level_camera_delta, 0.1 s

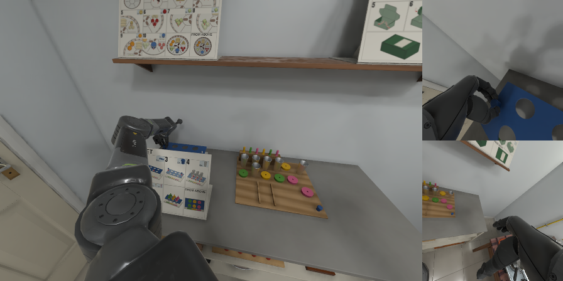R 428 77 -40, 0 100 0, 77 0 64, 96, tips 15 -12 123, 21 106 124, 4 106 125, -13 107 122, -28 104 102. L -308 570 742, 0 100 0, 82 0 -57, 14, tips 15 -32 124, 24 -61 125, 6 -61 126, -10 -43 56, -22 -42 51. Base. Head 50 35. Camera 665, 0 58 81, 100 0 0

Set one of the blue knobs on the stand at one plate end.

R500500500 L501501500500500500505t500503500i500496500m500497500r500500500l500500500 B500500500
